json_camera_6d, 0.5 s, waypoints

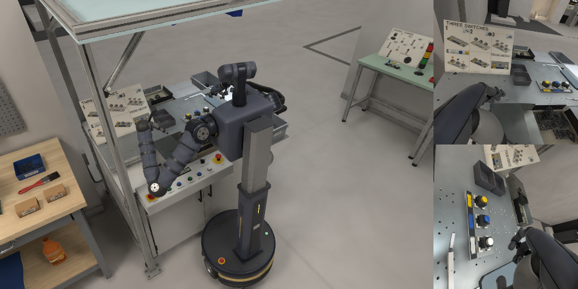R -3 -333 2111, 4 51 86, -98 -13 12, 32, tips 15 14 108, 16 79 109, 6 43 74, -10 41 66, -22 39 60. L -324 -89 1671, 55 26 79, 70 37 -61, 96, tips 15 12 123, 21 -106 124, 4 -106 125, -13 -107 122, -28 -104 102. Base. Camera 1350, -2 -77 -64
{"right": {"position": [-0.003, -0.333, 2.111], "rotation": [-0.170, 0.853, -0.494, -0.985, -0.126, 0.120], "gripper": 0.032, "thumb": [0.015, 0.014, 0.108], "index": [0.016, 0.079, 0.109], "middle": [0.006, 0.043, 0.074], "ring": [-0.010, 0.041, 0.066], "little": [-0.022, 0.039, 0.060]}, "left": {"position": [-0.324, -0.089, 1.671], "rotation": [0.452, -0.892, -0.026, 0.699, 0.372, -0.611], "gripper": 0.096, "thumb": [0.015, 0.012, 0.123], "index": [0.021, -0.106, 0.124], "middle": [0.004, -0.106, 0.125], "ring": [-0.013, -0.107, 0.122], "little": [-0.028, -0.104, 0.102]}, "base": [0.000, 0.000, 0.000]}

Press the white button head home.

{"done": true}
